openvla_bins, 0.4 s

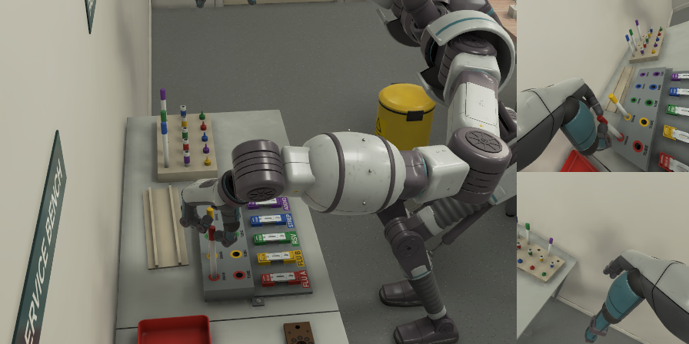R -90 -474 1981, -1 82 57, -99 5 -10, 119, tips 21 -14 152, 30 130 154, 6 130 155. L -94 124 1375, -5 80 59, 82 37 -44, 8, tips 24 -37 134, 26 -77 136, 9 -54 93. Camera 1014, 1 -82 -57

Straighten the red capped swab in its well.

128 128 128 128 128 128 255 128 128 128 128 128 128 128 128 128 128 128 128 128 128 128 0 128 124 128 129 134 128 128 128 128
